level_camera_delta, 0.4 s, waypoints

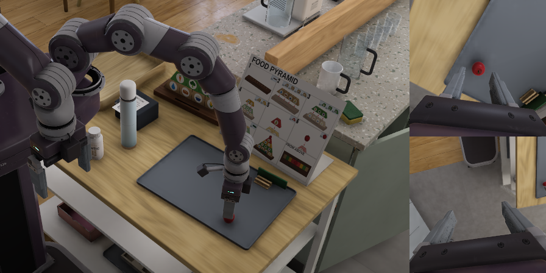R -219 852 819, 0 100 0, 67 0 74, 94. L 158 1216 1088, 0 100 0, 23 0 97, 51. Base. Camera 1284, 5 66 75, 100 -7 0

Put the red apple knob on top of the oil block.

R500500500500500500500 L501545502500500500500 B500500500
